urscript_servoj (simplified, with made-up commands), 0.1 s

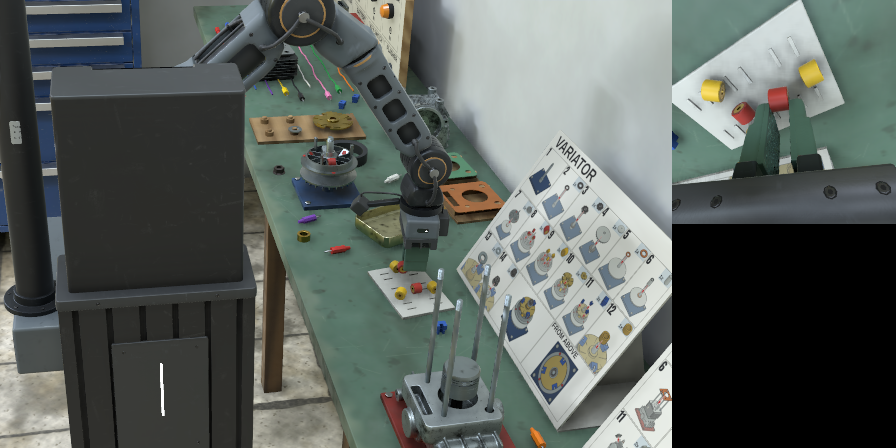R joints 90 38 108 0 34 10, 61 -438 45, 0 0 -100, 99 -17 0, 13. Torso joints 483. Base. Camera -1316 40 946, 84 -21 -50, -21 -98 6
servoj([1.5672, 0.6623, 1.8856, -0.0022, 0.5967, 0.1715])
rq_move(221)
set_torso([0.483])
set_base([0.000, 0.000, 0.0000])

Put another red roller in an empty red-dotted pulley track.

servoj([1.5643, 0.6230, 1.8909, -0.0020, 0.6306, 0.1567])
rq_move(255)
